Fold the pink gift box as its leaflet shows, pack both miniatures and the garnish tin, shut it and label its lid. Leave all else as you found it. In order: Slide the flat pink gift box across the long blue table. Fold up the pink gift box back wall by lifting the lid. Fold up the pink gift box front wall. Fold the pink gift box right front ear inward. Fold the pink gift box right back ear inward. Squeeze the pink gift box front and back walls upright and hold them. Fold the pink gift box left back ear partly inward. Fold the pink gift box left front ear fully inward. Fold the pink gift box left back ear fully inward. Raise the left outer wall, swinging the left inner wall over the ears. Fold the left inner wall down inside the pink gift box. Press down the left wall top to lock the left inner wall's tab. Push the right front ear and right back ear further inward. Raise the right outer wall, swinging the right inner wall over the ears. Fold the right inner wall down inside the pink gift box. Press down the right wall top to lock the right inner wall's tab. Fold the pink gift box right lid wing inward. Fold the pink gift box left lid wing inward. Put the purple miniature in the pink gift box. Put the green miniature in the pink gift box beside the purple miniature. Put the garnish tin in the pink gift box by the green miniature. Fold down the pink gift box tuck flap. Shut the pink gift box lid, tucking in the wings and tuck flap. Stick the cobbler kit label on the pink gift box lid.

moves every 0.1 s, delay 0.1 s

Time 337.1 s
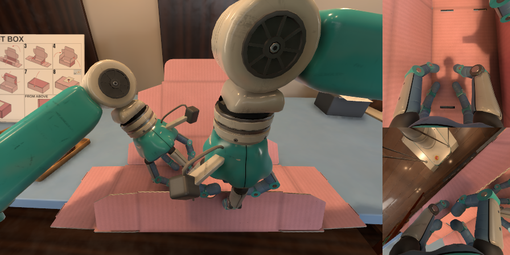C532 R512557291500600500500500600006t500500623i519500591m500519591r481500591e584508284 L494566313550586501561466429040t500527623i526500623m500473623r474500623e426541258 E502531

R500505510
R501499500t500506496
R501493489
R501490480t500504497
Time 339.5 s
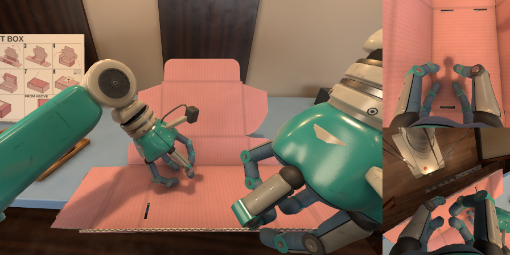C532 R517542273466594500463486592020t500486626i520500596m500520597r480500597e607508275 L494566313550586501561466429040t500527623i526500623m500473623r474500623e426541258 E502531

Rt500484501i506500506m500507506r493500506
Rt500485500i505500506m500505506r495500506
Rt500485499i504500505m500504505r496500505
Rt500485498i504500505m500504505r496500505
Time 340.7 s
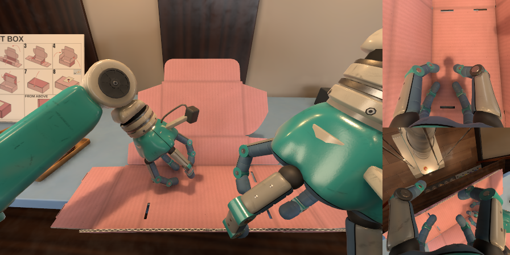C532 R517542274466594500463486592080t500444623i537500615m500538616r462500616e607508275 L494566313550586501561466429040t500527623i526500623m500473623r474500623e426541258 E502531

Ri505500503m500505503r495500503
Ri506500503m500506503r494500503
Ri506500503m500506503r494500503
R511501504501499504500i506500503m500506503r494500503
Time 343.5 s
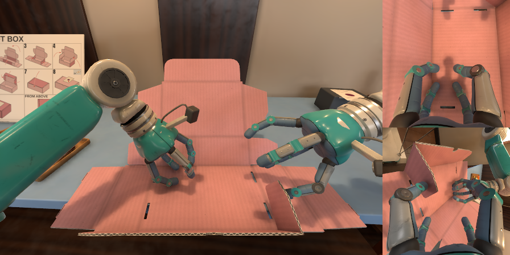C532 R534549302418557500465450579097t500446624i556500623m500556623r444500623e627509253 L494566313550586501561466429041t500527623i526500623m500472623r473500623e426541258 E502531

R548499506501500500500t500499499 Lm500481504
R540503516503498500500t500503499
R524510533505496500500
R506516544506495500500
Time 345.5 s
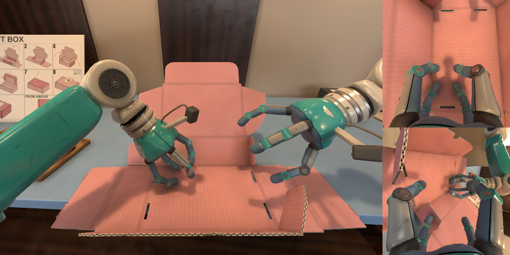C532 R532547309418557500461443573099t500444623i556500623m500556623r448500624e624510257 L494566313550587501561466429041t500527623i526500623m500472623r473500623e426541258 E502531

R535499498481511505500r497500499
R533499498477514506500r502500500 Lm500486503
R532499498476515506500
R526500498480512505500r502500500
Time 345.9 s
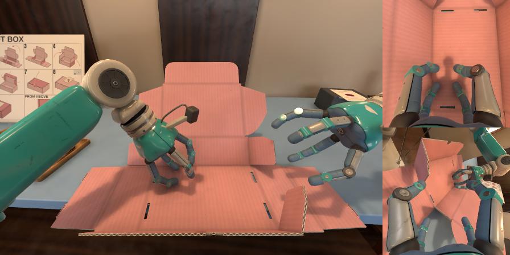C532 R547546308414550500479465591099t500444623i556500623m500556623r442500623e631507249 L494566313550586501561466429041t500527623i526500623m500472623r473500623e426541258 E502531

R513500499489506503500
Rr501500500 Lm500487503
hold
hold
Rt500496502i492500500m500504501r517500500
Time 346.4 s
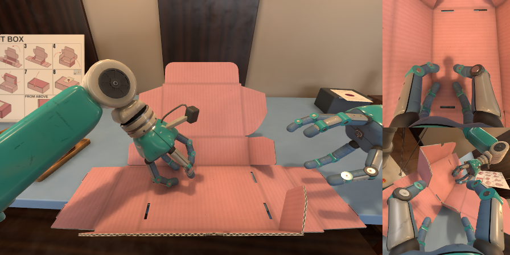C532 R552546307412547500488478597099t500444623i556500623m500556623r443500623e633506245 L494566313550586501561466429041t500527623i526500623m500472623r473500623e426541258 E502531

Rt500488499m500514498r516500502
R500499501t500478493m500520494r511500503 Lm500488503
Rt500475490m500520493r519500497
Rt500480491m500519492r519500497
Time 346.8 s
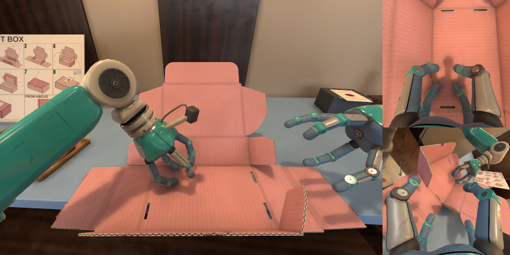C532 R552546307412547500488477597126t500424618i549500623m500573620r459500625e633506245 L494566313550586501561466429041t500527623i526500623m500472623r473500623e426541258 E502531

Rt500488494m500514494r519500496 Lr470500503
Rt500491496m500511494r518500494 Lm500489503
Rt500492496m500509495r517500493
Rt500492496m500508496r517500492
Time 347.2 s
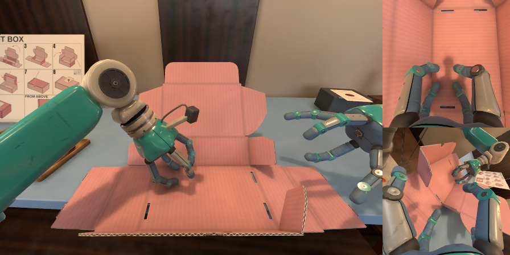C532 R552546307412547500488477597126t500411612i548500623m500587613r480500619e633506245 L494566313550586501561466429041t500527623i526500623m500472623r473500623e426541258 E502531

Rt500492494m500506496r516500491
Rt500493494m500506496r515500489 Lm500490503
Rt500496496m500505496r514500489
R499502500t500500499r513500488
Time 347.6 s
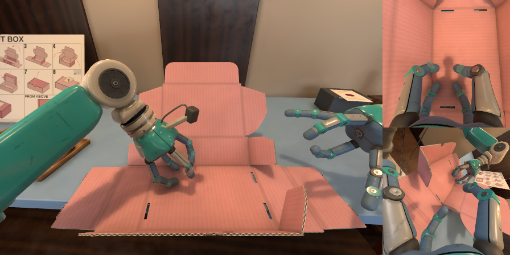C532 R552546307412547500488477597126t500401605i548500623m500597607r500500607e633506245 L494566313550586501561466429041t500527623i526500623m500472623r473500623e426541258 E502531

R495512499495501501500r511500487
R490522499490502502500t500501500r510500486
R488527498488502502500r509500486 Lm500491503
R487528498488501502500r508500485
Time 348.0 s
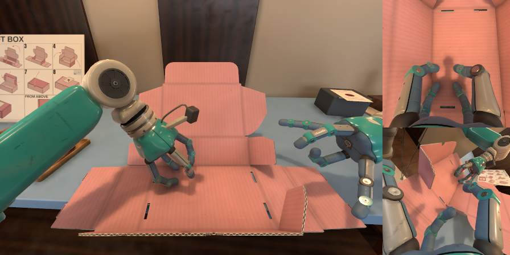C532 R549553307411545497490486599126t500402606i548500623m500598606r511500594e631510246 L494566313550586501561466429041t500527623i526500623m500472623r473500623e426541258 E502531

R486526498490500502500r505500488
R484522500492499501500r502500491e485512511
R483517501496498500500
R482513502499497500500 Lm500492502
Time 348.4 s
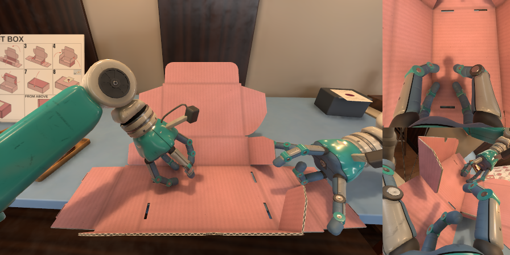C532 R542564306410542490489500599126t500402605i548500623m500598606r517500580e623517251 L494566313550586501561466429041t500527623i526500623m500472623r473500623e426541258 E502531

R482509500500497500500
R483505499
R486502497501501500500
R488502493501503500500r500500501 Lm500493502
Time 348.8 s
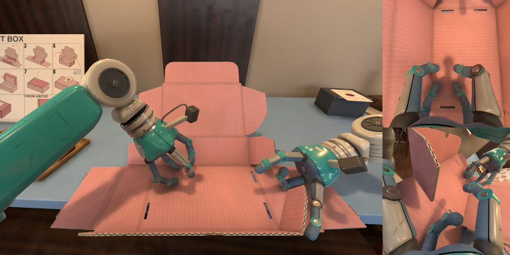C532 R536566305410542488487499599126t500402605i548500623m500598606r518500578e619520253 L494566313550586501561465429041t500527623i526500623m500472623r473500623e426541258 E502531

R489501490503505500500m500499501r499500502
R489500488503506501500m500497503r498500504
R489498491501505506500m500495504r497500505
R489496497499502510500r496500505
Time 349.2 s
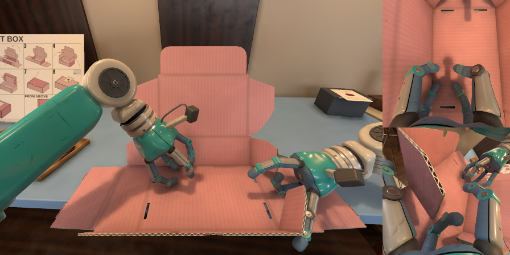C532 R532566302408540499497496600126t500402605i548500623m500601604r518500579e621522247 L494566313550587501561465429041t500527623i526500623m500472623r473500623e426541258 E502531

R489495502497499513500 Lm500494502
R489494504495498515500m500494504
R490496503497497511500
Rm500501499r502500498 Lr471500503
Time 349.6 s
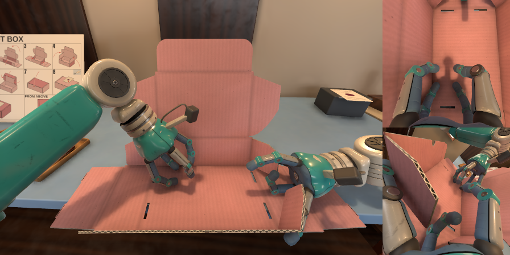C532 R530564304403525499499500600126t500402605i548500623m500596608r516500581e617527246 L494566313550587501561466429041t500527623i526500623m500472623r473500623e426541258 E502531

Rm500505496r503500496 Lm500495502
Rm500504497r504500495
Rm500504496r502500497
Rm500500501r499500500
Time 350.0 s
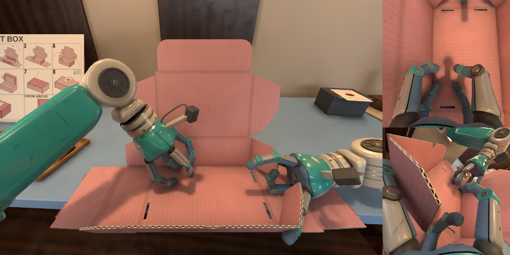C532 R529564304403523498498500600126t500402605i548500623m500601604r519500577e616528246 L494566313550587501561465429041t500527623i526500623m500472623r473500623e426541258 E502531

Rt500509508m500490509r498500502
Rt500508508m500489510 Lm500496502
Rt500507507r498500503
Rt500505504r499500502
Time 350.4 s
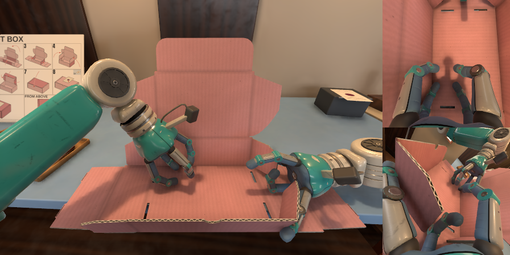C532 R530564304403523499499500600126t500405609i548500623m500599605r517500579e616528246 L494566313550587501561466429041t500527623i526500623m500473623r473500623e426541258 E502531

Rr500500501
Lm500496502
hold
hold
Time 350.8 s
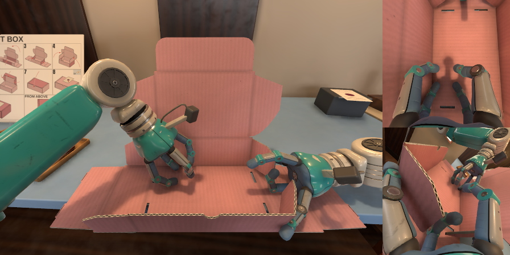C532 R530564304403523499499500600126t500405609i548500623m500598606r517500580e616528246 L494566313550587501562466429041t500527623i526500623m500473623r473500623e426541258 E502531

hold
R497503498
R500506499
Rm500490509
R499505498r499500500
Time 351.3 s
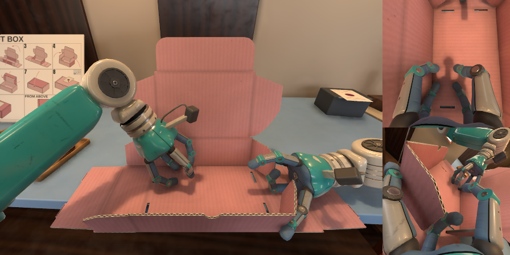C532 R530564305403523499498499600126t500406610i548500623m500597607r518500579e616528246 L494566313550587501561466429041t500527623i526500623m500473624r473500623e426541258 E502531

hold
Rt500504503m500492506r498500501
Rt500495496m500498501r498500503 Lm500496501
Rt500492493m500493506r497500504
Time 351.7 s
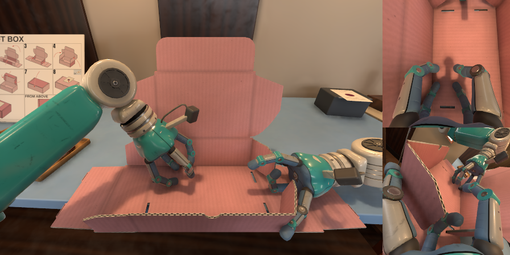C532 R530564305403524498498499600126t500406610i548500623m500596609r518500578e616528246 L494566313550587501561466429041t500527623i526500623m500473624r473500623e426541258 E502531

Rt500491491r497500506 Lm500497501r472500503
Rt500495495m500493505r496500507
Rt500502502r496500508
Rt500505505r495500509
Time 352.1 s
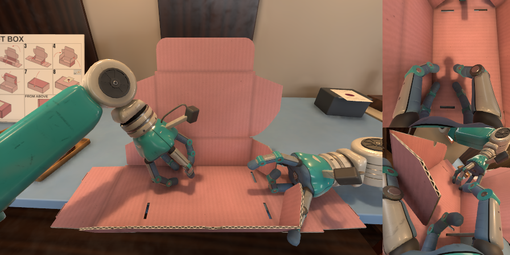C532 R530564305403524498498499600126t500398602i548500623m500597608r518500579e616528246 L494566313550587501561466429040t500527623i526500623m500473623r473500623e426541258 E502531

Rt500505505
R499505498
R499505498499498501500
Lr472500504
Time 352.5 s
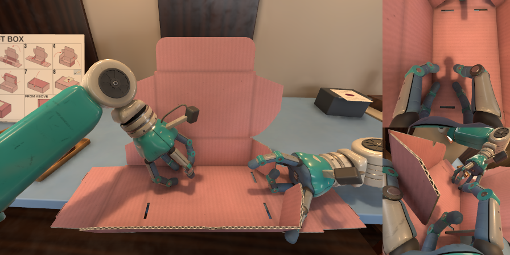C532 R531564305403523499498499600126t500401605i548500623m500596608r518500581e616528246 L494566313550587501561466429040t500527623i526500623m500473623r474500623e426541258 E502531

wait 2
R500506499
hold
R500507499
hold
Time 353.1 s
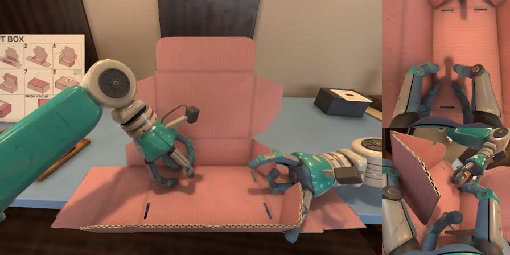C532 R531564305403523499498500600126t500401606i548500623m500596609r518500581e616528246 L494566313550587501561466429040t500527623i526500623m500473623r474500623e426541258 E502531

hold
Rt500527518m500497503r499500497
Rr498500495
Rt500528517
Rt500527513r497500498
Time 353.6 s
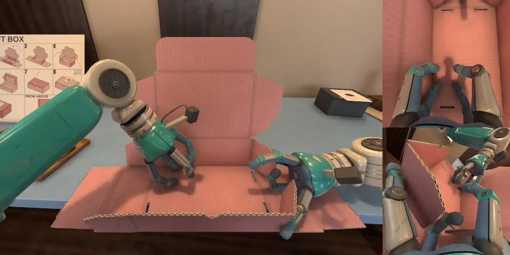C532 R531565305403524497497500600126t500413616i548500623m500596609r517500576e616528247 L494566313550587501561466429040t500527623i526500623m500473623r474500623e426541258 E502531

Rt500523511r497500503
R499506501t500519510r498500507
Rt500517509r498500511
hold
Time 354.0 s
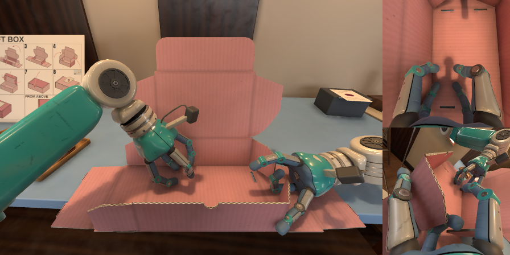C532 R531565304403524495495500600126t500416618i548500623m500597608r517500575e616527247 L494566313550587501561466429040t500527623i526500623m500473623r474500623e426541258 E502531

hold
R500507501
R501507500 Lm500497501
R501507499
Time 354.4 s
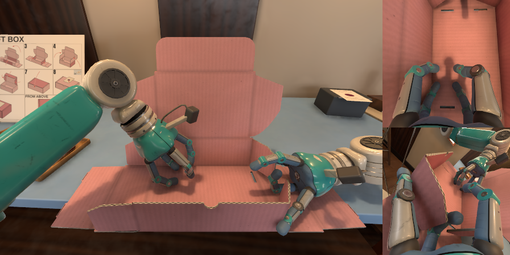C532 R532565304403524495495500600126t500416618i548500623m500597608r518500580e616527247 L494566313550587501561466429040t500527623i526500623m500473623r474500623e426541258 E502531

hold
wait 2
Rt500496498m500499500r499500499
Rt500493496m500495504r498500499
Rt500492494r497500498
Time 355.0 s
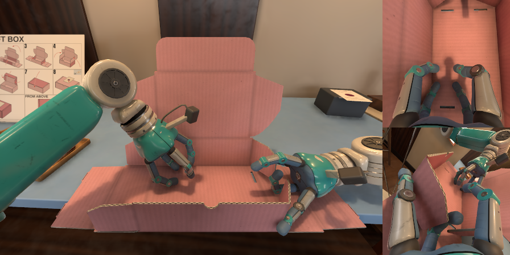C532 R532565304403524495495500600126t500416618i548500623m500597608r518500579e616527247 L494566313550587501561466429040t500527623i526500623m500473623r474500623e426541258 E502531

Rr496500500
Rt500501500r496500503
Rt500510507r496500508
Rt500511508r495500513 Lm500496500
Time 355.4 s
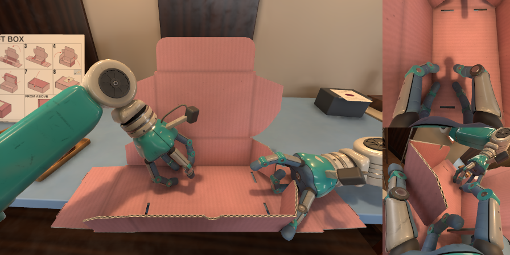C532 R532565304403525498497500600126t500409613i548500623m500595609r517500574e616527246 L494566313550587501561466429040t500527623i526500623m500473623r474500623e426541258 E502531

hold
Rm500493506r499500504
R500507499r499500503 Lm500496501r471500504
Rr498500503 Lr470500504
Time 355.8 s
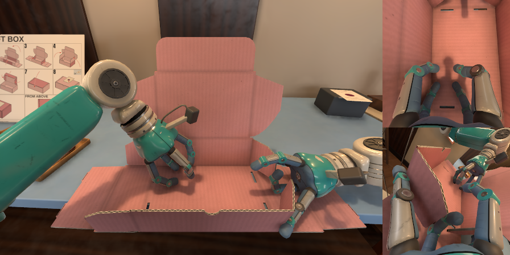C532 R532565304403524497496500600126t500412615i548500623m500595610r518500579e616528246 L494566313550587501561466429040t500527623i526500623m500473623r475500623e426541258 E502531

Rm500494505r497500503
Rm500499500r495500503
Rm500494504
Rr494500505
Rr494500508 Lm500496502r469500504
Rr494500510
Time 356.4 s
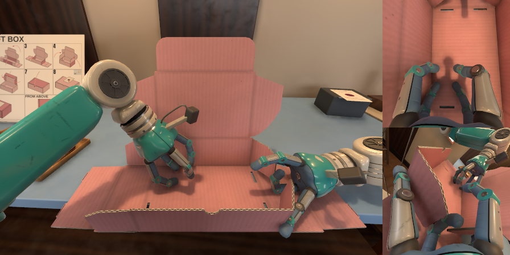C532 R532565304403524497497500600126t500412615i548500623m500595610r517500576e616528246 L494566313550587501561466429040t500527623i526500623m500474623r475500623e426541258 E502531

Rr494500512
Rr494500513 Lr469500503
hold
Lm500495502
Lr468500503
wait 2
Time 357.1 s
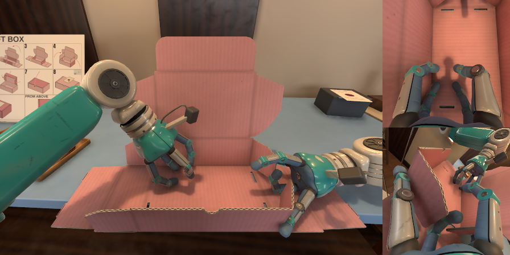C532 R532565304403524497497500600126t500412616i548500623m500595610r518500581e616528246 L494566313550587501561466429040t500527623i526500623m500474623r474500623e426541258 E502531

R502504499500501501500
R504501498500502501500e504499495
R504501498
R502501499
R501502499m500493505r501500492 Lr467500503
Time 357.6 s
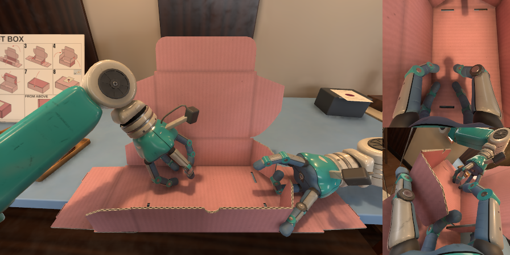C532 R533564304403524498498500600126t500415617i548500623m500592612r517500584e618527245 L494567313550587501562466429040t500527623i526500623m500474623r474500623e426541258 E502531

Rr501500490 Lm500494502
Rm500503498r502500489
Rm500499501r500500492
Rr500500497
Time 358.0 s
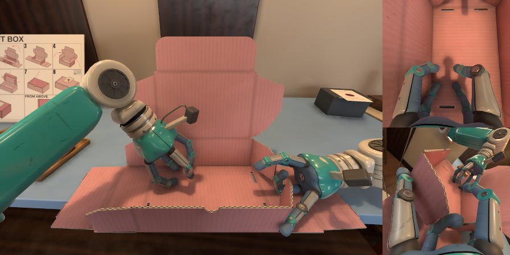C532 R533565304403523499499500600126t500415618i548500623m500591613r518500575e618527245 L494567313550587501562466429040t500527623i526500623m500474623r474500623e426541258 E502531

Rt500503502m500497502r499500504
Rr498500511
Rr496500514
Rm500498502r495500514
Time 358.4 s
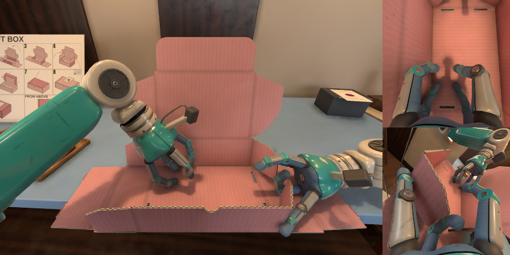C532 R533565304403523498498500600126t500416618i548500623m500592612r517500577e618527245 L494567313550587501561465429040t500527623i526500623m500474623r474500623e426541258 E502531

R500501500500500501500 Lm500493502r466500502
Rr500500497
Rr500500493
Rr500500492
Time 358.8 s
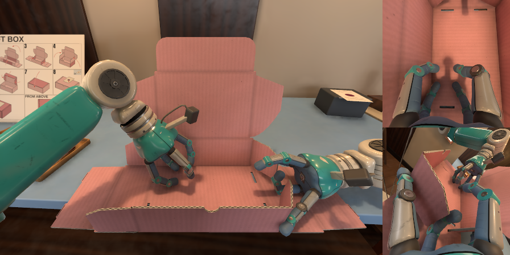C532 R533564304403523499499500600126t500416618i548500623m500592612r517500582e618527245 L494567313550587501561465429040t500527623i526500623m500474623r474500622e426541258 E502531

Rr498500494
Rr499500497 Lr467500503
Rr499500502
R498501499 Lm500492502
R498501498
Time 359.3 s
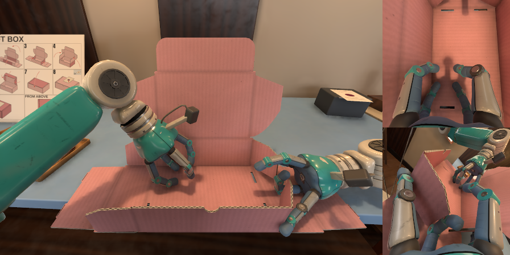C532 R533565304403523498498500600126t500416618i548500623m500592612r517500575e618527245 L494567313550587501561465429040t500527623i526500623m500474623r474500622e426541258 E502531

R498503497
R498506498
Rr500500505 Lm500492503
R498506498r500500508 Lr468500503
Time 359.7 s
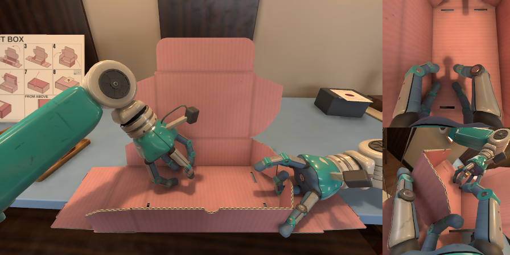C532 R533565304403524499498500600126t500416618i548500623m500593612r517500576e618527245 L494567313550587501561465429040t500527623i526500623m500474623r474500622e426541258 E502531

Rm500498502r499500509
Rr497500510
Rm500499500r496500508 Lm500491503
Rm500490507r495500505
